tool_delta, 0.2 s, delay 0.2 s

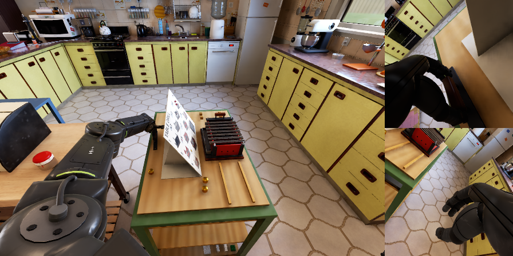R 433 442 67, 0 99 11, 2 -11 99, 28, tips 12 19 104, 20 59 105, 5 60 105, -9 34 55, -18 32 50. L -225 607 696, 0 100 3, 16 3 -99, 61, tips 12 0 104, 20 -74 105, 5 -74 105, -8 -34 55, -18 -33 50. Base. Head 36 38. Camera 656, 0 62 78, 100 0 0

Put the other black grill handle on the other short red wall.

R500500500t500500500i500500500m500500500r500500500l500500499 L500500496500500500484t501484500i500507500m500505500r500500497l501500497 B500500500 E499500
